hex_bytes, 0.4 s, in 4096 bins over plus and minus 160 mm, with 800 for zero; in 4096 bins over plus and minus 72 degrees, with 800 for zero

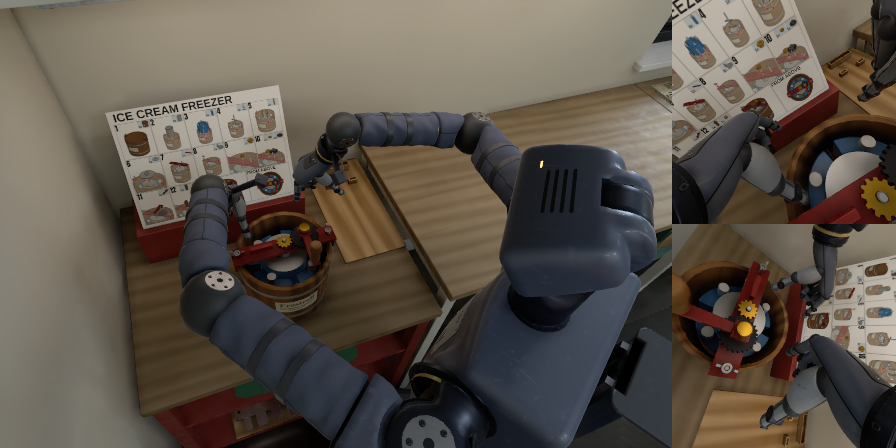R 3 797 724, 27 95 15, -96 27 -1, 68, tips 15 -10 124, 15 102 125, 6 44 74, -10 40 66, -21 39 60. L -174 849 680, 25 97 -6, 25 -12 -96, 69, tips 15 10 123, 15 -104 124, 6 -44 74, -9 -40 66, -21 -39 60. Base. Camera 1063, 5 78 62, 100 -6 0

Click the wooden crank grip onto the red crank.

8008008008008008004A48008008008008008008008008008008008008008008007907DE985800800800476800800800800800800800800800800800800800800800800800800
